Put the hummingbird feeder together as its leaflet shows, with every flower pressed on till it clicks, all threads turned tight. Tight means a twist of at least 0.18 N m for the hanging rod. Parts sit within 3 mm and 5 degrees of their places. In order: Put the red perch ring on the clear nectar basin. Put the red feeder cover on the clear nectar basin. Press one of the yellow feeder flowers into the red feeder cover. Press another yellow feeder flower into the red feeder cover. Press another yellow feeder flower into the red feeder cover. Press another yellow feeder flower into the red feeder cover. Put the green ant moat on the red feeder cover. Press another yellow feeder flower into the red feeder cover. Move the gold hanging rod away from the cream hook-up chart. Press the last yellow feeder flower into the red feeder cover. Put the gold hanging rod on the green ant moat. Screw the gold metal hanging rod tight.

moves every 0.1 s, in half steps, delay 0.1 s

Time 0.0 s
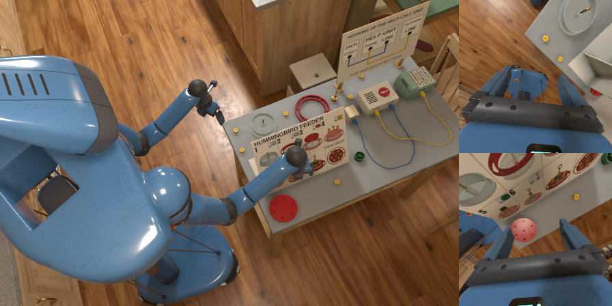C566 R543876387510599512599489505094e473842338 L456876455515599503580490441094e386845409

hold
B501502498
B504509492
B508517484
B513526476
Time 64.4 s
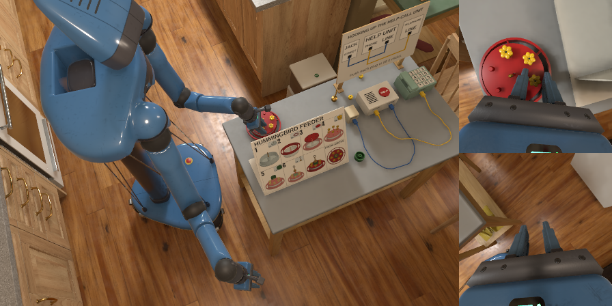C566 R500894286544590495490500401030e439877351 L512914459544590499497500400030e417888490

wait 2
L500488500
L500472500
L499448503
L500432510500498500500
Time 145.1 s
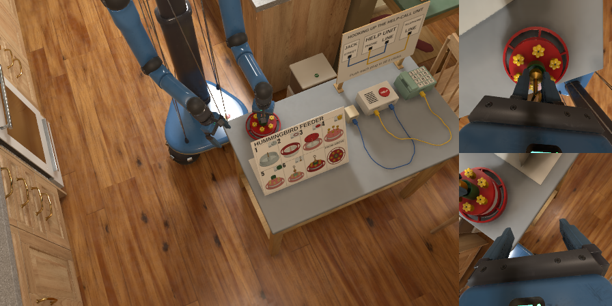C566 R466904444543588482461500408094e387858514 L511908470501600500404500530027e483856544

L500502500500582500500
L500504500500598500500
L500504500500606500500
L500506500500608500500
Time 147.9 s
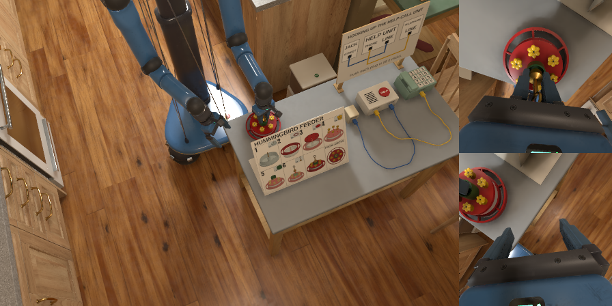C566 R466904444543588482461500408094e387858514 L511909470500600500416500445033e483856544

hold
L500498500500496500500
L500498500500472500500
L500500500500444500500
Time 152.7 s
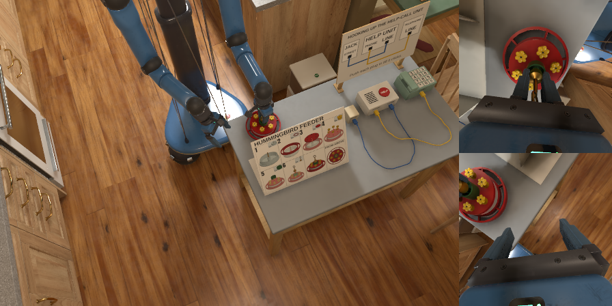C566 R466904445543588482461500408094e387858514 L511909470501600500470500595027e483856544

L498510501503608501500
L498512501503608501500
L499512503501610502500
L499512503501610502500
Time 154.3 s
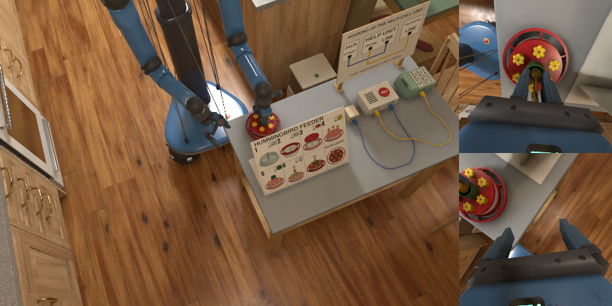C566 R466904445543588482461500408094e387858514 L511909469501600500521500402027e483856544

L501512502500558500500
L501512502500556500500
L500512500500556500500
L500512500503554501500
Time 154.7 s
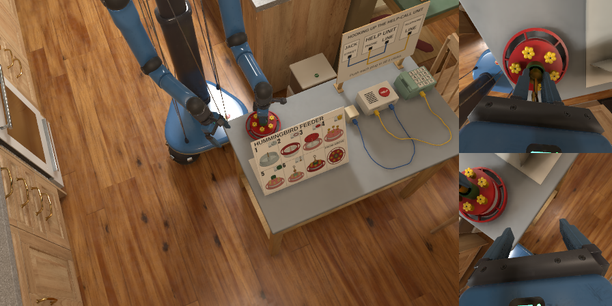C566 R466904445543588482461500408094e387858514 L511909469501600499478499402027e483856544

L501512502503552501500
L501510502500534500500
hold
hold
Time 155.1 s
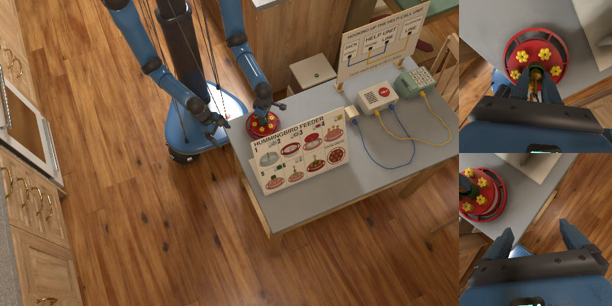C566 R466904444543588482461500408094e387858514 L511909469501600500455500411027e483856544

hold
L498504501
L498502501501500502523
hold
hold
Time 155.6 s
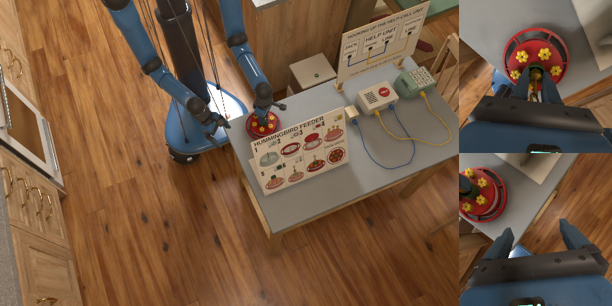C566 R466904444543588482461500408094e387858514 L511909469500600500455500411027e483856544

hold
hold
hold
L500498500
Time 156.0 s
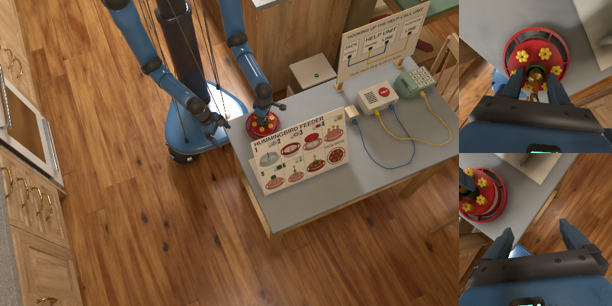C566 R466904444543588482461500408094e387858514 L511910470500600500455500411050e483856544

L501486502
L499470503499500498540
L495448511493500497540
L492430523489500495540
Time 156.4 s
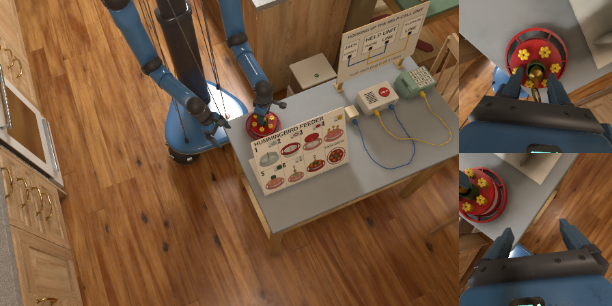C566 R466904444543588482461500408094e387858514 L511901471501600496455498411055e482857546

L486420536483500493540
L482422544476500490531
L479442554473500489500
L478466556470500489500
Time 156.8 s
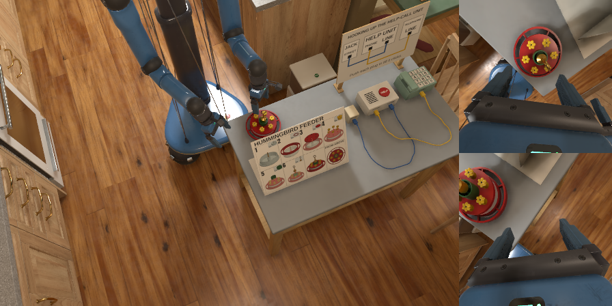C566 R466904444543588482461500408094e387858514 L507887480508598481455486412092e476860561

L483486546477500492500
L489498530484500494500
L495502513
hold
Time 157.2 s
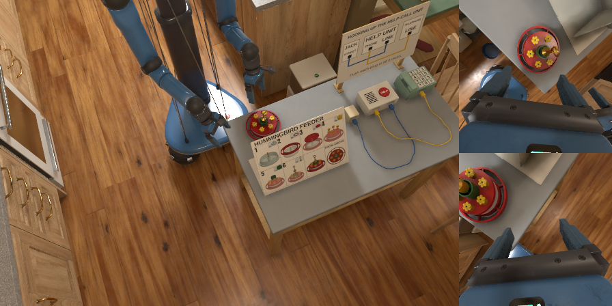C566 R466904445543588482461500408094e387858514 L505885487513594468454477414094e471860575

hold
L500500500
hold
hold
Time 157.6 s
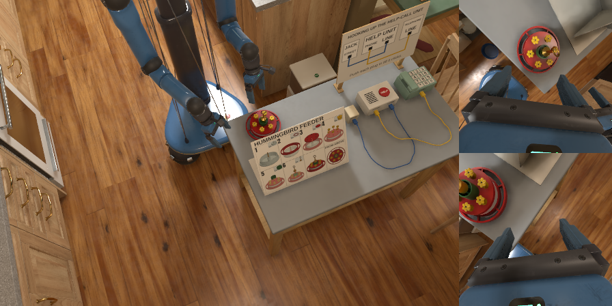C566 R466904444543588482461500408094e387858514 L505885487513594468454477414094e471860575

hold
hold
hold
hold
hold
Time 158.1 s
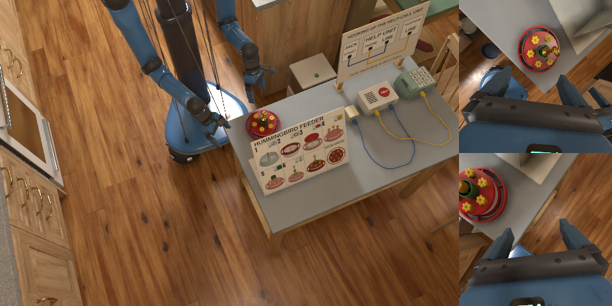C566 R466904444543588482461500408094e387858514 L505885487513594468454477414094e471860575

hold
hold
hold
hold
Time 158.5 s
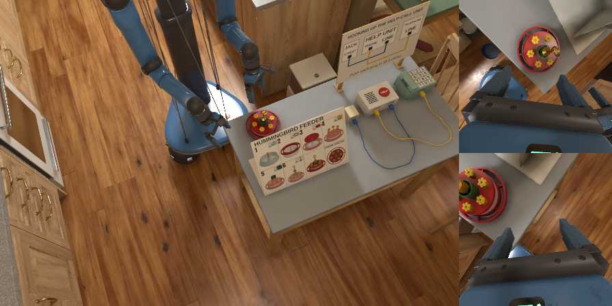C566 R466904444543588482461500408094e387858514 L505885487513594468454477414094e471860575

hold
hold
hold
hold
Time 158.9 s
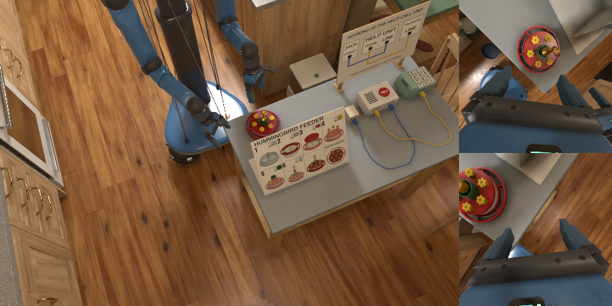C566 R466904444543588482461500408094e387858514 L505885487513594468454477414094e471860575

done
